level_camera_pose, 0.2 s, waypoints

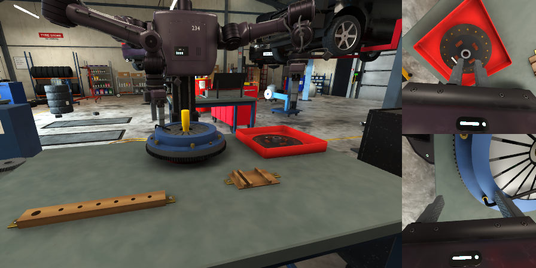R -173 172 748, -1 100 2, 46 2 -89, 96. L 350 89 740, 0 100 0, -45 0 -89, 20. Base. Camera 1135, 0 29 96, 100 1 0
R457543437499600502546502411096 L587522435500600500455500411020 B500500500

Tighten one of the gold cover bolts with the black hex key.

R451543432499600502552502415096
